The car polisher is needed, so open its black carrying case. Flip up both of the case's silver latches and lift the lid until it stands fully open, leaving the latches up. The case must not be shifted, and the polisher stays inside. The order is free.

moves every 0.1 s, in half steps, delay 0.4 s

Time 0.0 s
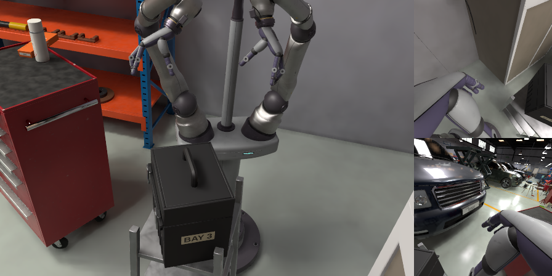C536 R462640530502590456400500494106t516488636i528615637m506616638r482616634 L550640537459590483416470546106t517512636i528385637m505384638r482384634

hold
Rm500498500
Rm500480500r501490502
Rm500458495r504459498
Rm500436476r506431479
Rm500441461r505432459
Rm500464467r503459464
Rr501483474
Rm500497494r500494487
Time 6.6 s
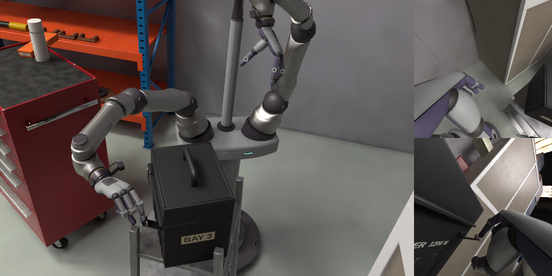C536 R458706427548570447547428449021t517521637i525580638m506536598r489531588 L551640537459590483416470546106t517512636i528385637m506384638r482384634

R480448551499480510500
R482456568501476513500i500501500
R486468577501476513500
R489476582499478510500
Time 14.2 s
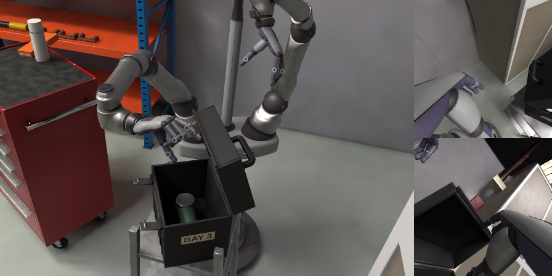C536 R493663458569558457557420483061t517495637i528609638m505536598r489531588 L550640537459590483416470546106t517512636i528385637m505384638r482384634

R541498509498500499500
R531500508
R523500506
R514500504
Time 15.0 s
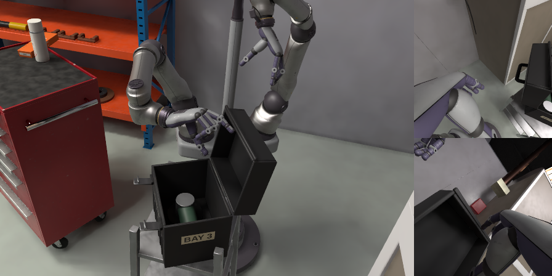C536 R514660463569556454557419487060t517495637i528607638m505536598r489531588 L551640537459590483416470546106t517512636i528385637m505384638r482384634

R434496516t500493499i501507500
R422494531t500495499
R416492544
R420492551
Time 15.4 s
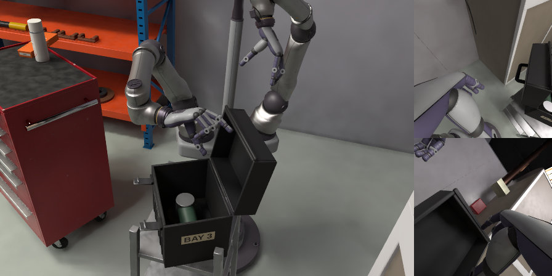C536 R511660463569556454557419487061t517494637i528608638m506536598r489531588 L550640537459590483416470546106t517512636i528385637m505384638r482384634

R423490556
R427490557
R428490562
R432490561
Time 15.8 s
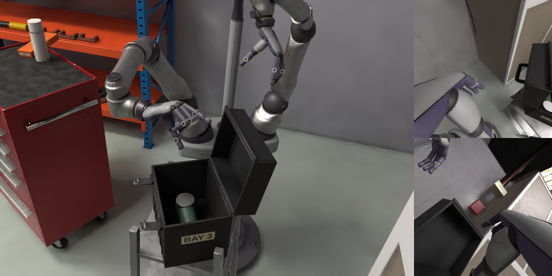C536 R496659469569556454557419487071t516488636i528614638m506536598r489531588 L551640537459590483416470546106t517512636i528385637m505384638r482384634

R443492551
R456494540
R475498523
hold
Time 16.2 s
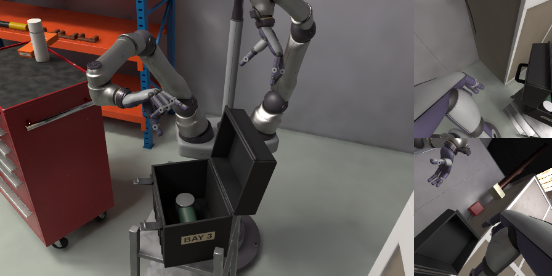C536 R477656484569556454557419487071t516488636i528614638m505536598r489531588 L551640537459590483416470546106t517512636i528385637m505384638r482384634

hold
hold
hold
hold
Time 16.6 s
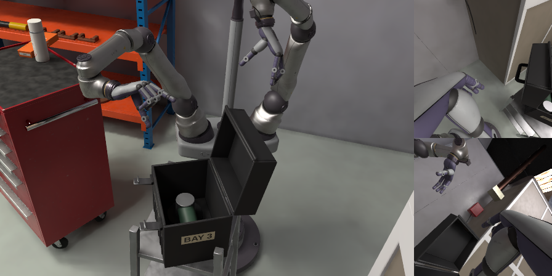C536 R469655491569556454557419487071t516488636i528614638m505536598r489531588 L551640537459590483416470546106t517512636i528385637m505384638r482384634

hold
hold
hold
hold
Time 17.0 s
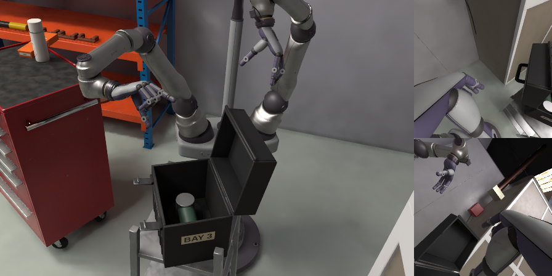C536 R469655491569556454557419487071t516488636i528614638m505536598r489531588 L550640537459590483416470546106t517512636i528385637m506384638r482384634

hold
hold
hold
hold
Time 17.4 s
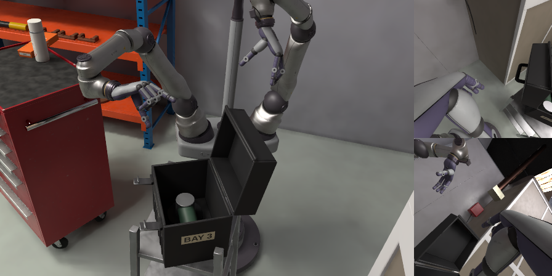C536 R469655491569556454557419487071t516488636i528614638m506536598r489531588 L550640537459590483416470546106t517512636i528385637m505384638r482384634

done
